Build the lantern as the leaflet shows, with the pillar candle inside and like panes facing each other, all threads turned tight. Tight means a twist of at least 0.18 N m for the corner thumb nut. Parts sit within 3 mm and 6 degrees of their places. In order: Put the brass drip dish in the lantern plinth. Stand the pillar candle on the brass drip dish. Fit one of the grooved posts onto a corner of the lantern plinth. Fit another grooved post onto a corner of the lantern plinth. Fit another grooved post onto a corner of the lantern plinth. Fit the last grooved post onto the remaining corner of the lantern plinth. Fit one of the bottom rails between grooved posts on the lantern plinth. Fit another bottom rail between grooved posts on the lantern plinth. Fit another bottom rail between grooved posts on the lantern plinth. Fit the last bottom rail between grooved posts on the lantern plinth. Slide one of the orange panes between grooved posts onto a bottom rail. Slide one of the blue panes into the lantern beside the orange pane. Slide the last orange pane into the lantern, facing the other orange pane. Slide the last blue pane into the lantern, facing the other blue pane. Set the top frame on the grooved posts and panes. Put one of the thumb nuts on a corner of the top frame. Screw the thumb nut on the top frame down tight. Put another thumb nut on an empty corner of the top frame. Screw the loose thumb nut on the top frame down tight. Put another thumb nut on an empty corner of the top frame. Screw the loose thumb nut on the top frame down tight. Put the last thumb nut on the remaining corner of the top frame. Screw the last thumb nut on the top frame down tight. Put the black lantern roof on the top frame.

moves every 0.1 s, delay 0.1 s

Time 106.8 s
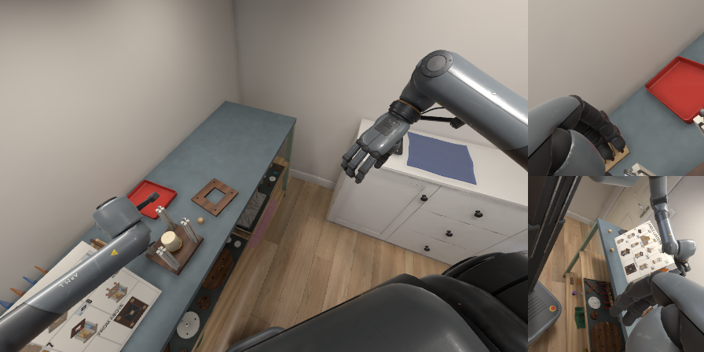C549 R567600340500600500413500450064t517506624i527587625m506587625r484587621e620562276 L397651324497600499589502455036t516480623i526427625m506427625r485427621e387594229

hold
L499500501500501500500t501499500i500502499m500502499r500501500
L498500509499506500500t501495500i499507499m500506499r500506500
L497500520498513499500i499506500e496491511
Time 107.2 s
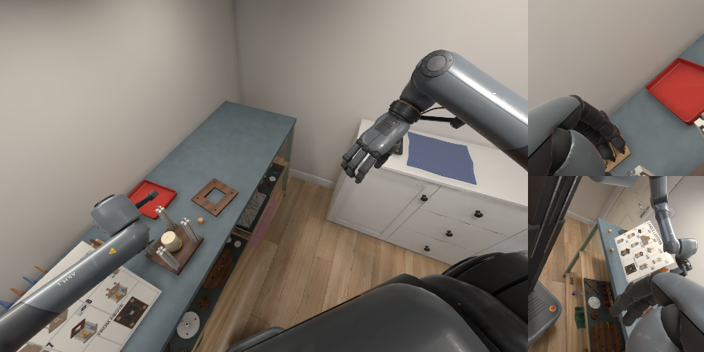C549 R567600340500600500413500450064t517506624i527587625m506587625r484587621e620562276 L397650325497600499588502453035t517479623i526428625m506428625r485427621e387593230

L492502538497520498500m500505500r500506500e497488521
L484503553497526498500t500497500i500504500m500504500r500505500e501488529
L476503553496530497500e501485529
L468501544495532498500t500497500m500503500e499482525
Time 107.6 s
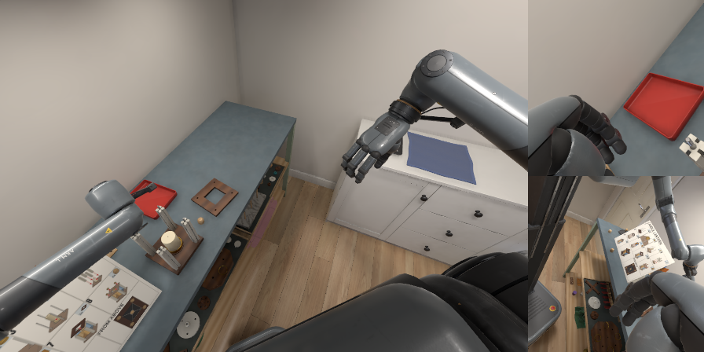C549 R567600340500600500413500450064t517506624i527587625m506587625r484587621e620562276 L392651342499600494568496427024t517474623i525434625m506434624r486434621e387587242

L461498526496533499500t500497500e494479516
L456495509496533499500t500499500m500499500
L451492491496533500500t500497500i500503500m500501500
L449493477496533500500t500499500i500501500m500500501
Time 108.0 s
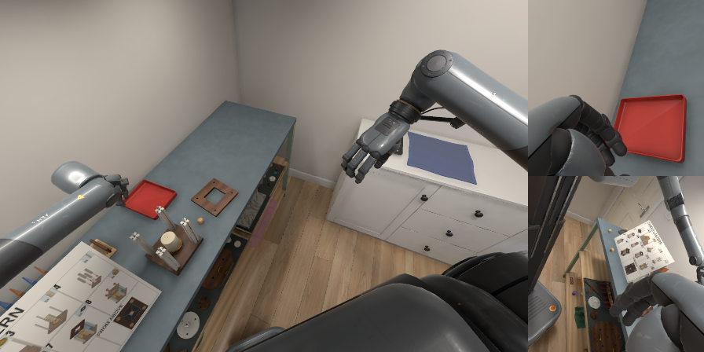C549 R567600340500600500413500450064t517506624i527587625m506587625r484587621e620562275 L377650351497599487531489406020t517472623i525436624m506436624r486436621e385580246

L449497467496532501500t500497500i500501500m500501500
L452504462496532501500t500490498i500505499m500503499
L463517466496528501500t499500500i500499500m500500499
L475527475497523502500m500499500
